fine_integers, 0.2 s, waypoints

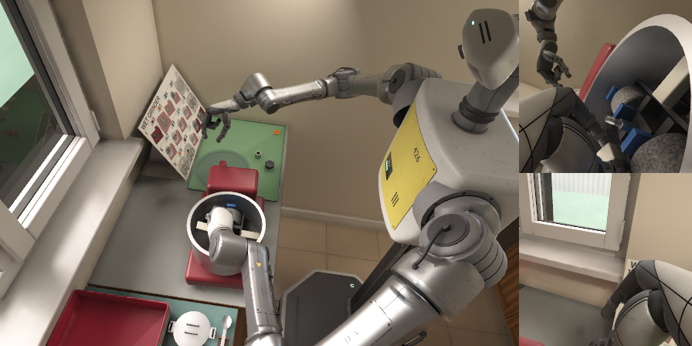R 633 -297 273, 15 50 -85, 98 0 18, 16, tips 15 28 135, 17 73 135, 7 47 80, -11 43 71. L 568 14 188, 43 -20 -88, 4 98 -21, 8, tips 16 -33 134, 17 -67 135, 7 -48 68, -11 -47 60. Base. Camera 433 550 1101, 2 -65 -76, -99 -12 8
63264,-29739,27299,-19323,-20333,-7128,1609,1481,2801,13456,1666,7346,13541,686,4715,8001,-1120,4334,7085,56755,1378,18832,-120,26749,-2912,827,1573,-3307,13356,1659,-6674,13512,707,-4834,6808,-1088,-4688,6034,0,0,0

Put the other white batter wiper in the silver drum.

63250,-29725,27316,-19323,-20335,-7131,1600,1475,2807,13458,1653,7309,13534,658,4755,7965,-1122,4332,7093,56732,1608,18613,-144,27000,-2612,0,1861,-6229,12249,2194,-3850,12300,702,-4836,6801,-1161,-4630,6015,13,6,2
